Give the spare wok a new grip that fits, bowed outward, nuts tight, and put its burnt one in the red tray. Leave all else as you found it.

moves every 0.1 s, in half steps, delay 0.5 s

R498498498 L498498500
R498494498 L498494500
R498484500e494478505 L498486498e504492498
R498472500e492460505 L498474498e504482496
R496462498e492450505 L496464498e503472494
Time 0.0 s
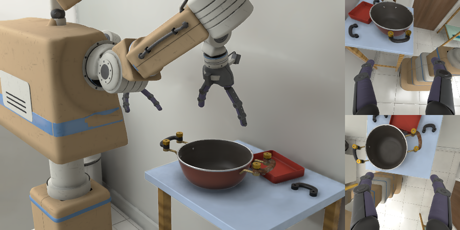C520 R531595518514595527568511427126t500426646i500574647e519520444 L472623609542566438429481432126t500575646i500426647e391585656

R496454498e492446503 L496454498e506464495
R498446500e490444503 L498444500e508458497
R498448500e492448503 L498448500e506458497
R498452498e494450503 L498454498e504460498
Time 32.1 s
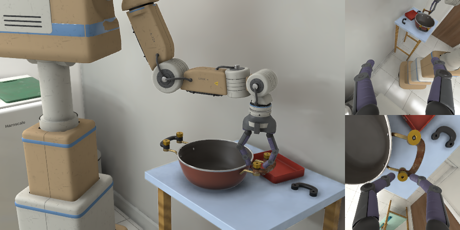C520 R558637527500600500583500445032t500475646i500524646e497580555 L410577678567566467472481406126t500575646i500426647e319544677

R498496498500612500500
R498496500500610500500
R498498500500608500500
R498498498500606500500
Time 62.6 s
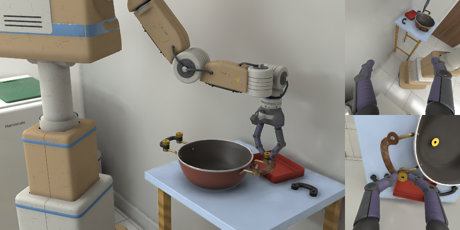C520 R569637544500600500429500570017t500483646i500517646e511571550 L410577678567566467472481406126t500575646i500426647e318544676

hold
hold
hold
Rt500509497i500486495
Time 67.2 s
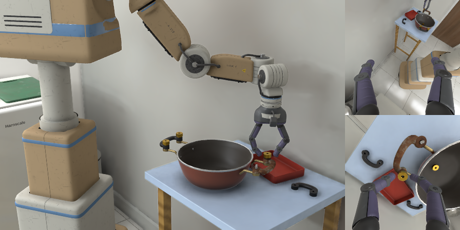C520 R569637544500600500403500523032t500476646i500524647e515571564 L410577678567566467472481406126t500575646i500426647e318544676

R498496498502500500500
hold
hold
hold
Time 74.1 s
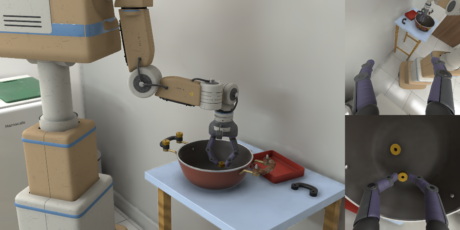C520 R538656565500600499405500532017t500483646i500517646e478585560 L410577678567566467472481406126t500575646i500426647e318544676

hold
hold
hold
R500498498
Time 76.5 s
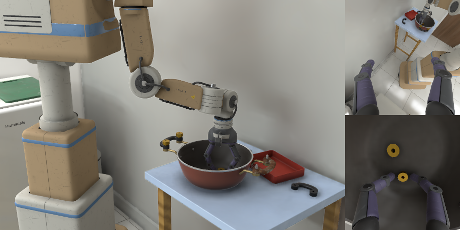C520 R538659565500600500406500533034t500474646i500525647e478585558 L410577678567566467472481406126t500575646i500426647e319544676

R559448439483514510500
R566468430483514510500
R572482426483514508500
R570492428484512505500
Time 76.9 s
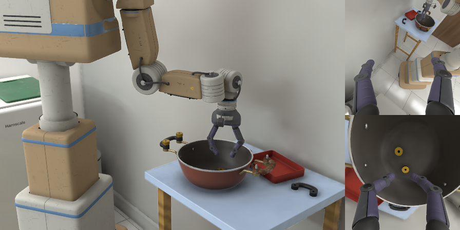C520 R540643563497600495408499538034t500474646i500525647e482585573 L409577679567566467472481406126t500575646i500426647e319544676

R570496430484512505500
R557496441488510503500
R542494454490506501500
R524496472494504501500
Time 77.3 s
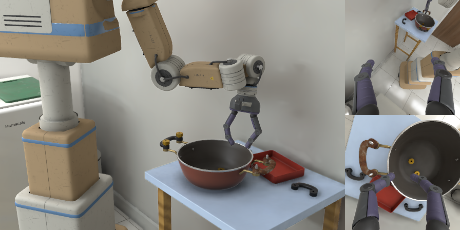C520 R554632549487598482413497549034t500474646i500525647e502579563 L410577678567566467472481406126t500575646i500426647e318544676

R509496487
hold
hold
hold
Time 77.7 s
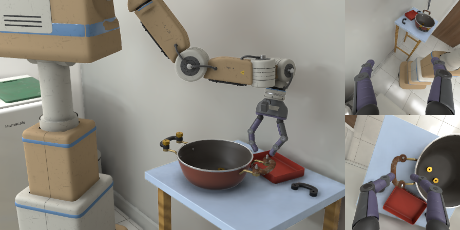C520 R567631534481594474417499556034t500474646i500525647e516567550 L410577678567566467472481406126t500575646i500426647e318544676

hold
hold
hold
hold
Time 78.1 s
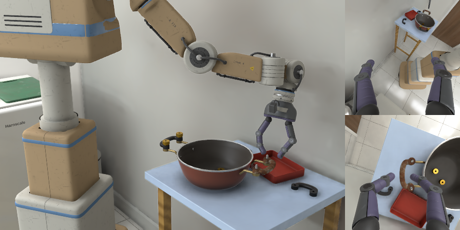C520 R570631532480594472418500558034t500474646i500525647e518565548 L410577679567566467472481406126t500575646i500426647e318544676

R496496500
hold
R496496498
hold
R498500498
R498516500500498500500
R498532498500496500500
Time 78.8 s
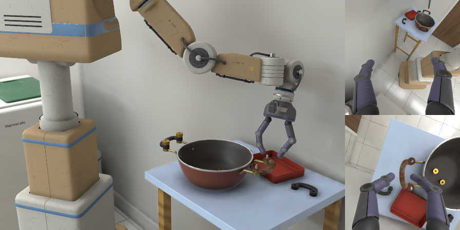C520 R569631532480594472418500557034t500474646i500525647e518565548 L410577678567566467472481406126t500575646i500426647e318544676

R500540498
R498538498
R498526498
R498514498
R498504498
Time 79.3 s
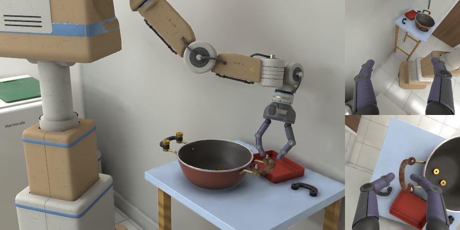C520 R569634532480594472418500557034t500474646i500525647e518565548 L410577678567566467472481406126t500575646i500426647e318544676

hold
hold
R496496500t500505500i500495500
R496496500500500498500
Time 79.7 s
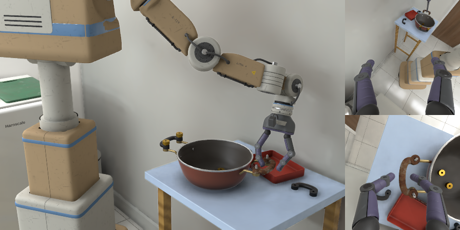C520 R570641532480594471417500556034t500474646i500525647e520563548 L410577678567566467472481406126t500575646i500426647e318544676

Rt500505500i500495500
Rt500505500i500495500
Rt500505500i500495500
Rt500505500i500495500
Rt500505500i500495500
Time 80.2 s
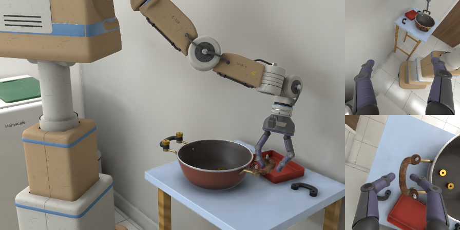C520 R570642532481594471417500556027t500478646i500522647e520563547 L410577678567566467472481406126t500575646i500426647e318544676

R498498500t500505500i500495500
Rt500499500i500495500
Rt500506497i500491496
R496494498t500514494i500482492
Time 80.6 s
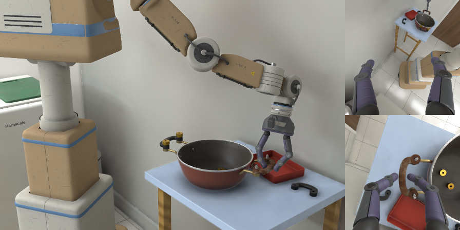C520 R570642532481594471417501556016t500484646i500517647e519563547 L410577678567566467472481406126t500575646i500426647e318544676

R498492498t500519491i500476487
R498488498
R498484498t500518492i500476488
R496478498
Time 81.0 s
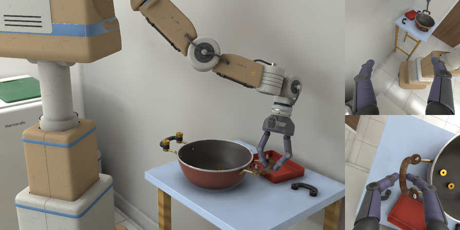C520 R570642532481594471417500556012t500485646i500514647e520563548 L410577678567566467472481406126t500575646i500426647e318544676

R496474500
R496470500
R496466498
R498462498
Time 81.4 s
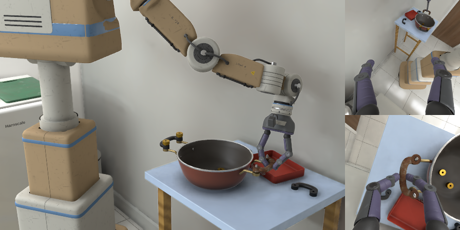C520 R570640532481594471417501556009t500487645i500513646e519564547 L410577678567566467472481406126t500575646i500426647e318544676

R498462500
R498474500
hold
hold
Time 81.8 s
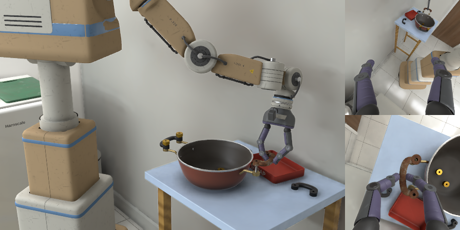C520 R570635532481594471417501556009t500487646i500513646e518565548 L410577678567566467472481406126t500575646i500426647e318544676

R496496498
hold
hold
R498496498493540489500
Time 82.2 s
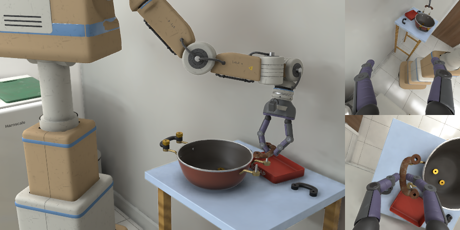C520 R570630532481594471417501556009t500487646i500513646e517566549 L410577678567566467472481406126t500575646i500426647e318544676

R498496498486582475500
R498498498481596469500
R498498498479598470500
R496496500479600470500
R498496500481598469500
R498496498481598469500
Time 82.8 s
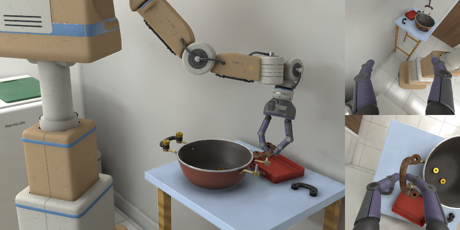C520 R570630532481594472430507571009t500487646i500513646e516567549 L410577678567566467472481406126t500575646i500426647e318544676

R498498498479598470500
R498496500479596472500t500517492i500475487
R498496500481598469500
R498496498481598469500
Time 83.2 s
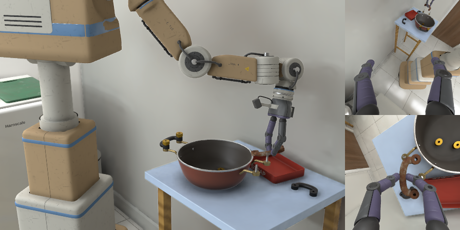C520 R570630532481594472500529596009t500487646i500513646e513569550 L410577678567566467472481406126t500575646i500426647e318544676

R496498498481598469500
R498496498481598469500
R498496498479596472500
R498496498479598470500
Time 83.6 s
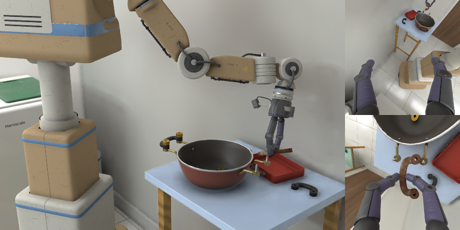C520 R570630532481594472569533564009t500487646i500513646e513570550 L410577678567566467472481406126t500575646i500426647e318544676

R496498498481598469500
R498496500481598469500
R498496502481592471500
R501496516490564477500
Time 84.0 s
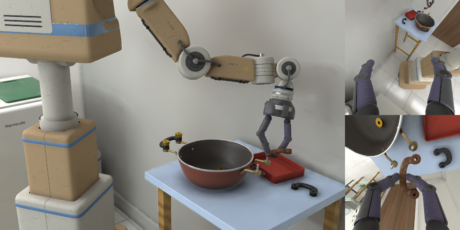C520 R570630532481594472598518495009t500487646i500513646e514569550 L410577678567566467472481406126t500575646i500426647e318544676

R505496534498532482500
R509496553502520480500
R512496569506520477500
R514496575508524475500
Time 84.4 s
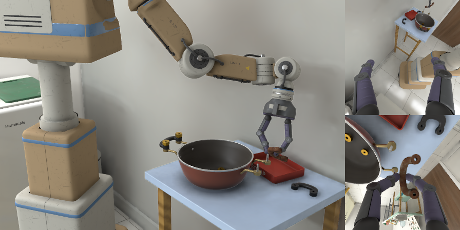C520 R570630532482594472571493430009t500487646i500513646e516568552 L410577678567566467472481406126t500575646i500426647e318544676

R517496577508526473500
R517496579510526473500
R515496579512524475500
R517496579512526473500
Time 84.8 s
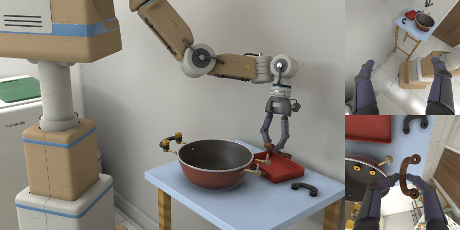C520 R572630541489596475547482414009t500487646i500513646e514570556 L410577678567566467472481406126t500575646i500426647e318544676

R514500575512526475500
R512510565514526475500
R511522555516526475500
R505536538516524477500
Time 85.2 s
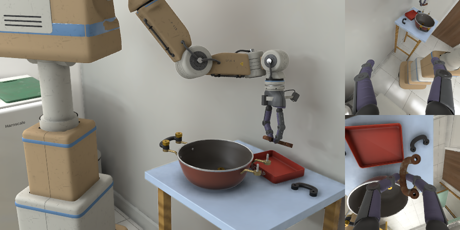C520 R577630558504598481526481405009t500487646i500513646e512572564 L410577679567566467472481406126t500575646i500426647e318544676

R502546522514522479500
R499548512512520481500
R496540504509514485500
R496520498505506492500
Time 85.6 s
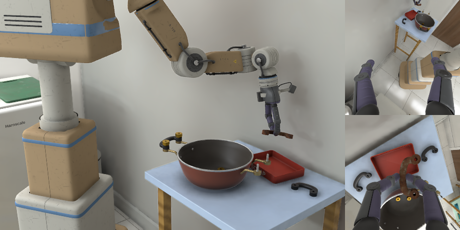C520 R581632574520597489503488401009t500487646i500513646e507575577 L410577678567566467472481406126t500575646i500426647e318544676

hold
hold
R498498498
R500502496
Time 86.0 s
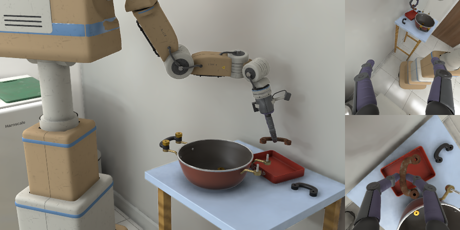C520 R582642579532595494486499401009t500487646i500513646e500576587 L410577679567566467472481406126t500575646i500426647e318544676

R503518490500502500500
R507536485
R505550488
R503556490
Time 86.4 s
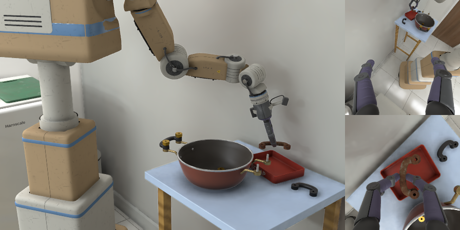C520 R582643579534594495485500401009t500487646i500513646e499577588 L410577678567566467472481406126t500575646i500426647e318544676

R499546494
R500530498
R498520498
R498514498
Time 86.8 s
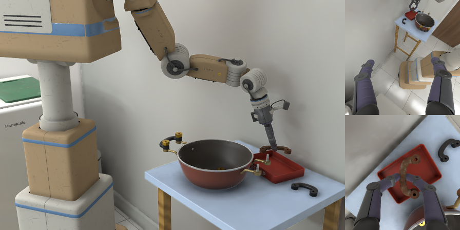C520 R583650577534594495484500401009t500487646i500513646e502576587 L410577679567566467472481406126t500575646i500426647e318544676

R496508498
R496500500
hold
hold
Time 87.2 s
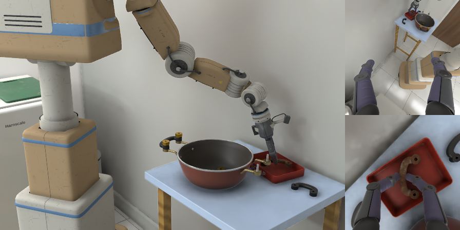C520 R584659577534594495484500401009t500487646i500513646e505574585 L410577678567566467472481406126t500575646i500426647e318544676

R498496498t500508497i500486494
Rt500501500i500499500
Rt500498500i500502500
Rt500496500i500504500
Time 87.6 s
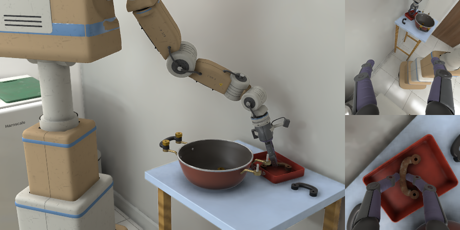C520 R584661577534594495484500401009t500487646i500513646e505574585 L410577678567566467472481406126t500575646i500426647e318544676

Rt500492499i500508499
R498496498t500492500i500508500
Rt500495500i500505500
hold
hold
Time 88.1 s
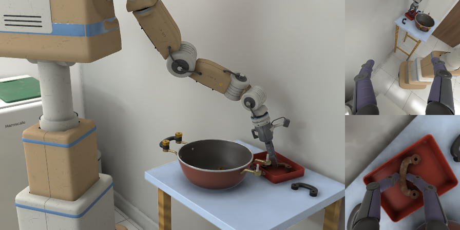C520 R584661577534594495484500401014t500485646i500515647e505574585 L410577678567566467472481406126t500575646i500426647e318544676

hold
hold
hold
R498482498
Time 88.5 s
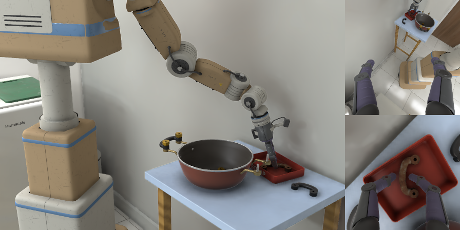C520 R584661577534594495484500401029t500477646i500522647e505574585 L410577678567566467472481406126t500575646i500426647e318544676

R498458498
R489442513500504500500
R473438536500510500500
R459448560500516500500
R450470577500520502500
R445488585500522502500
R445496583498522500500
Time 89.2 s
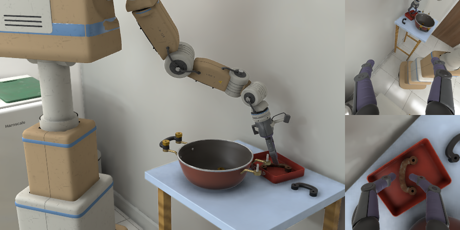C520 R583654577534594494483500401029t500477646i500523647e502575588 L410577678567566467472481406126t500575646i500426647e318544676

R445500581498522500500
R447506579500522500500
R456514566500518500500
R468522547500514500500
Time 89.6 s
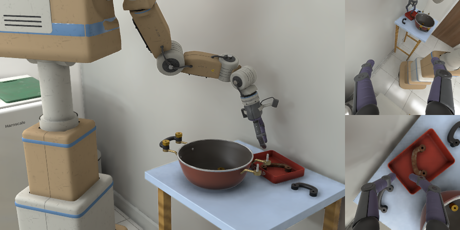C520 R573647593533594490470501405029t500477646i500523647e494574598 L410577679567566467472481406126t500575646i500426647e318544676

R480520528500508500500
R491508509
hold
hold
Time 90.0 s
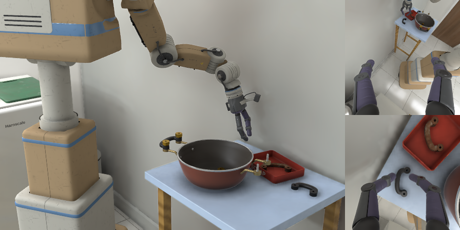C520 R563649609531594485455500410029t500477646i500523647e489570608 L409577679567566467472481406126t500575646i500426647e318544676

hold
hold
hold
hold
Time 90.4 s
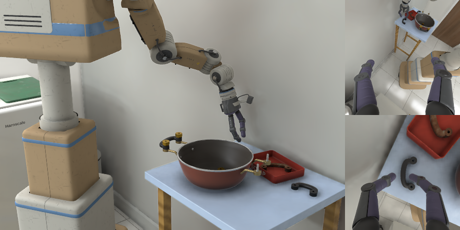C520 R560652613530594483452500412029t500477646i500523647e489569610 L409577679567566467472481406126t500575646i500426647e318544676

R502498496
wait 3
R499514494500502500500
R503530492500504500500
R503534492
R500530496
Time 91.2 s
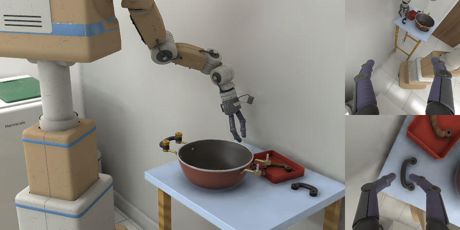C520 R561652613530594484452500412029t500477646i500523647e489569609 L409577679567566467472481406126t500575646i500426647e318544676

R498524498
R498514498
hold
hold
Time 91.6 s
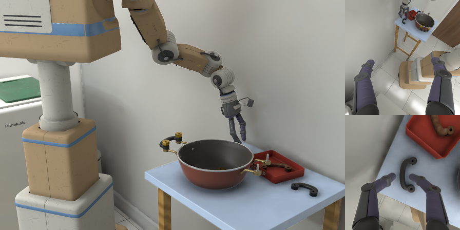C520 R561657612530594483451500413029t500477646i500523647e493569608 L409577679567566467472481406126t500575646i500426647e318544676

hold
R500500498t500505500i500495500
R500502496
Ri500495500
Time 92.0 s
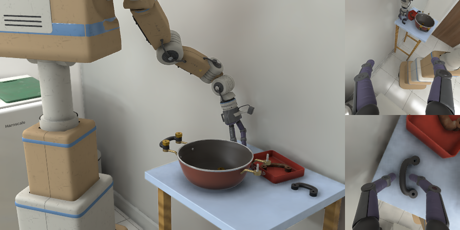C520 R561662612530594483451500413029t500477646i500523647e495569607 L410577679567566467472481406126t500575646i500426647e318544676

R498502498t500504500i500495500
Rt500504500i500495500
Rt500504500
Rt500504500i500495500
Rt500505500i500495500
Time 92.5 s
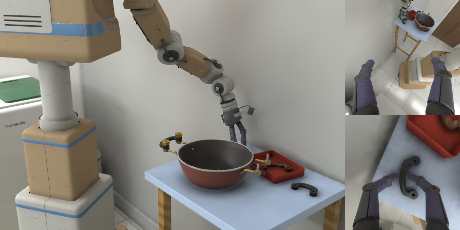C520 R561662612530594483451500413021t500481646i500519646e495569606 L409577679567566467472481406126t500575646i500426647e318544676

R496502496t500503499i500494498
R496500496t500509496i500485494
R496494496t500515492i500477488
R496484496500500502500t500516492i500476488
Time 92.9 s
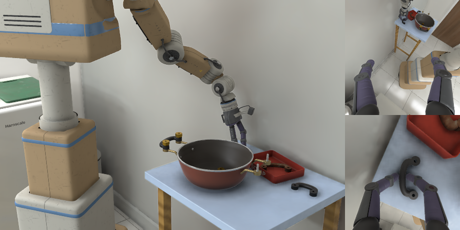C520 R562662612530594483451500413013t500485646i500515647e496569606 L409577679567566467472481406126t500575646i500426647e318544676

R500464496t500514494i500479490
R498446498t500508497i500487494
R496426498t500507498i500489496e475500514
R498410498t500509497i500486495
R500404498t500511496i500484493
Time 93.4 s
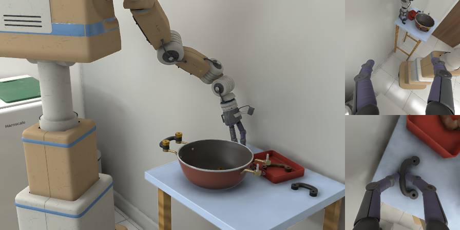C520 R561662612530594483451500413010t500486645i500513646e494569607 L410577679567566467472481406126t500575646i500426647e318544676

R500408498500500500500t500513494i500481491
R500430498t500514494i500479490e505474530
R500452498t500516493i500476488e507470532
R498476498i500475488
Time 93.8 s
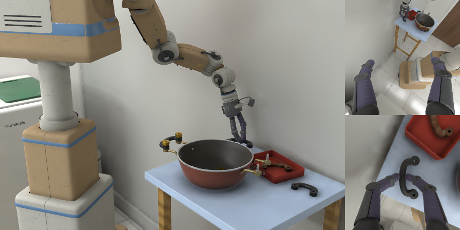C520 R561649612530594483451500413011t500486646i500513646e489569610 L409577679567566467472481406126t500575646i500426647e318544676

hold
R500496496
hold
hold
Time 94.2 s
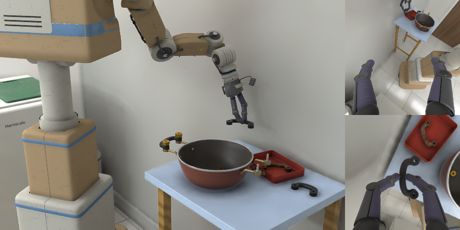C520 R561633612530594484451501413010t500486645i500513646e488565615 L409577679567566467472481406126t500575646i500426647e318544676

R499496490500504502500t500513494i500479490
R498496480502510502500t500508497i500486494e509490507
R499498468504518502500t500507498i500489496e511486509
R498498458504526504500e515484509
R498498448506532503500t500508497e523480510
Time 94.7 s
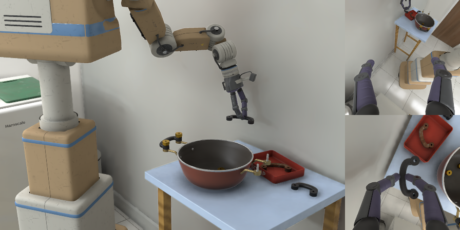C520 R561631612530594483451500413009t500487646i500513646e488564616 L409577679567566467472481406126t500575646i500426647e318544676

R497498440506534503500e529476512
R499498438505536506500e535472509
R497498438505538506500e543470506
R499496438502538504500e543470504
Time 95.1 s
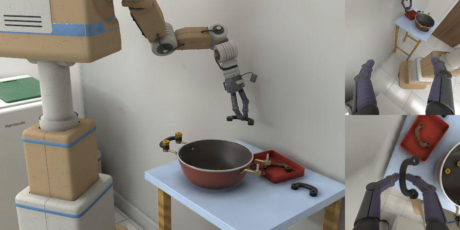C520 R561631607527595483443501418011t500486646i500513646e491562617 L409577679567566467472481406126t500575646i500426647e318544676

R499496438502538504500e546468500
R497496436502538504500e550466496
R497498438500538504500t500509496i500486494e549466492
R497498438500538504500t500507497i500488495e551472484
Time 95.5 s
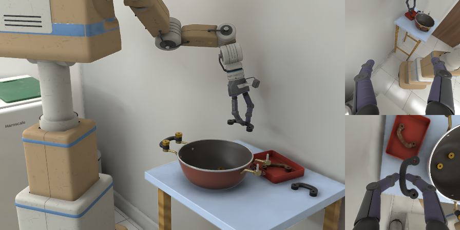C520 R561632594519596481423502436011t500486646i500513647e498557618 L409577679567566467472481406126t500575646i500426647e318544676

R497498438500538502500t500509496i500486494e546482476
R497498438498538502500t500507497i500488495e546480474
R497496438496538502500e548480470
R497496438496538502500
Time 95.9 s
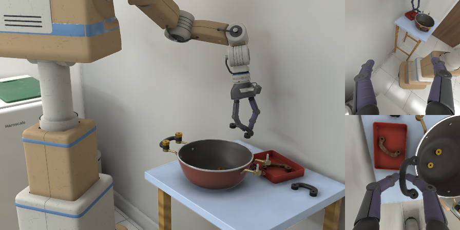C520 R560632581511597479408501460011t500486646i500513647e508550617 L410577679567566467472481406126t500575646i500426647e318544676

R497498440496538502500
R497498438496538502500
R497498438494536503500
R497496436494538501500
